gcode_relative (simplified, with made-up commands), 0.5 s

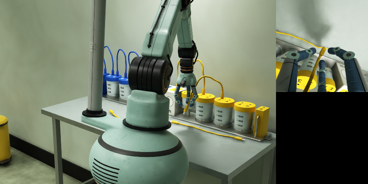R 489 189 135, 2 -2 -100, 11 99 -1, 38, tips 0 -27 146, 23 14 147, -23 14 146. Base. Camera -970 -803 676, 72 64 -27, 67 -75 0

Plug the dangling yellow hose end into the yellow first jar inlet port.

G91 G1 X4.2 Y1.3 Z-18.7 A-3.0 B-4.7 C-1.4 S38.2
